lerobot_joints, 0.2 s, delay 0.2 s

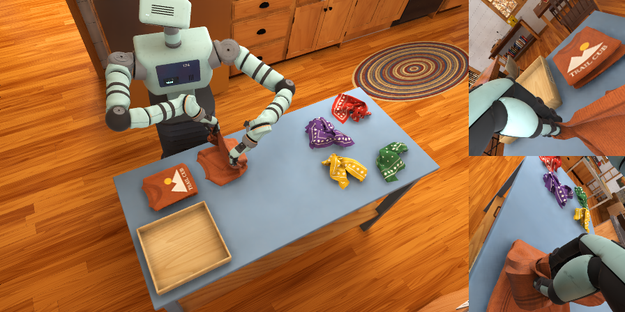R joints 96 30 -90 126 66 -61 71, 296 93 972, 8 -2 -100, 25 97 0, 0, tips 14 37 102, 18 48 105, 3 47 104. L joints 57 57 -43 100 112 -72 -4, 505 143 1002, 3 -8 -100, -35 93 -8, 0, tips 12 -36 105, 19 -42 106, 4 -38 104. Torso joints 282. Base. Camera 1192 -81 2098, -54 18 -82, 27 96 3
{"right_j1.pos": 95.6, "right_j2.pos": 29.7, "right_j3.pos": -89.8, "right_j4.pos": 125.5, "right_j5.pos": 66.0, "right_j6.pos": -60.8, "right_j7.pos": 70.5, "right_grip.pos": 0, "right_thumb_x.pos": 14.3, "right_thumb_y.pos": 36.8, "right_thumb_z.pos": 102.1, "right_index_x.pos": 18.1, "right_index_y.pos": 47.6, "right_index_z.pos": 104.7, "right_middle_x.pos": 3.5, "right_middle_y.pos": 47.3, "right_middle_z.pos": 103.9, "left_j1.pos": 57.0, "left_j2.pos": 56.9, "left_j3.pos": -43.4, "left_j4.pos": 99.7, "left_j5.pos": 111.8, "left_j6.pos": -72.0, "left_j7.pos": -4.5, "left_grip.pos": 0, "left_thumb_x.pos": 11.8, "left_thumb_y.pos": -36.1, "left_thumb_z.pos": 105.3, "left_index_x.pos": 19.3, "left_index_y.pos": -42.5, "left_index_z.pos": 105.7, "left_middle_x.pos": 3.5, "left_middle_y.pos": -38.4, "left_middle_z.pos": 104.4, "t1.pos": 281.8, "forward.pos": 0.0, "left.pos": 0.0, "turn_left.pos": 0.0}

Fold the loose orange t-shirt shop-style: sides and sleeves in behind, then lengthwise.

{"right_j1.pos": 96.0, "right_j2.pos": 28.6, "right_j3.pos": -89.8, "right_j4.pos": 124.9, "right_j5.pos": 66.4, "right_j6.pos": -61.2, "right_j7.pos": 70.9, "right_grip.pos": 0, "right_thumb_x.pos": 14.8, "right_thumb_y.pos": 48.0, "right_thumb_z.pos": 97.0, "right_index_x.pos": 17.3, "right_index_y.pos": 38.1, "right_index_z.pos": 101.2, "right_middle_x.pos": 3.8, "right_middle_y.pos": 44.4, "right_middle_z.pos": 102.8, "left_j1.pos": 56.3, "left_j2.pos": 57.4, "left_j3.pos": -42.9, "left_j4.pos": 99.8, "left_j5.pos": 112.2, "left_j6.pos": -71.7, "left_j7.pos": -5.3, "left_grip.pos": 0, "left_thumb_x.pos": 15.3, "left_thumb_y.pos": -57.8, "left_thumb_z.pos": 95.6, "left_index_x.pos": 15.7, "left_index_y.pos": -27.1, "left_index_z.pos": 98.7, "left_middle_x.pos": 4.5, "left_middle_y.pos": -33.6, "left_middle_z.pos": 102.1, "t1.pos": 281.8, "forward.pos": -4.6, "left.pos": 29.4, "turn_left.pos": 0.3}
